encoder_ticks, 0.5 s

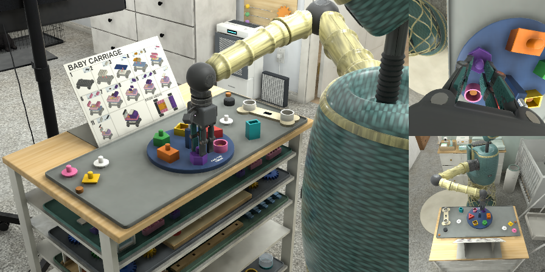R joints 113 62 64 127 96 78 0, 584 -236 72, 0 0 -100, 89 -46 0, 26. Torso joints 543. Base. Camera -17 1060 871, 37 -80 -47, -91 -41 -2
3330,2749,2776,3490,3138,2933,2044,26,543,0,0,2048

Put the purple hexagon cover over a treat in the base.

3347,2746,2783,3487,3158,2947,2042,36,543,0,0,2048
